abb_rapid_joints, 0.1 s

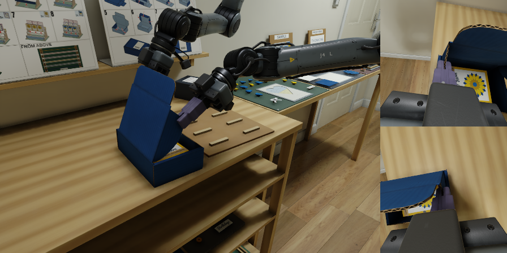R joints 7 12 -22 96 0 -69 27, 557 -179 164, 53 -3 -85, -5 -100 0, 2. L joints 16 9 -60 81 40 -41 23, 558 15 152, 83 -4 -55, -5 -100 0, 2. Torso joints 689. Base. Camera 913 476 423, -57 -69 -44, -78 62 3
T_ROB_R: MoveAbsJ [7.2,12.2,-21.9,95.6,0.3,-69.1,27.0], vmax, fine, tool0;
T_ROB_R: g_MoveTo 1.9;
T_ROB_L: MoveAbsJ [15.8,9.0,-60.0,81.0,40.0,-41.3,23.0], vmax, fine, tool0;
T_ROB_L: g_MoveTo 1.9;
Set_torso [688.7];
Set_base [0.0,0.0,0.0];

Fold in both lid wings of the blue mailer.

T_ROB_R: MoveAbsJ [5.9,15.8,-29.3,96.5,11.2,-63.8,31.7], vmax, fine, tool0;
T_ROB_R: g_MoveTo 0.0;
T_ROB_L: MoveAbsJ [14.9,4.4,-62.5,74.3,49.6,-34.3,25.0], vmax, fine, tool0;
T_ROB_L: g_MoveTo 0.4;
